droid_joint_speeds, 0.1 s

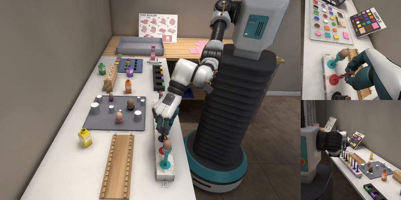R joints 55 -8 50 -14 -66 14, 714 -168 155, 3 0 -100, 99 -14 3, 6, tips 15 34 124, 23 55 125, 6 56 125, -10 42 56, -22 41 51. Torso joints 375. Base. Camera 1169 5 620, -72 -39 -57, -49 87 3

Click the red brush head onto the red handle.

[-0.01, 0.00, -0.04, 0.00, 0.06, 0.01, 1.00, 0.000, 0.000, 0.000, 0.000, 0.000, 0.000, 0.000, 0.000, 0.000, 0.000, 0.000, 0.000, 0.000, 0.000, 0.000, 0.000, 0.000, 0.000, 0.00]
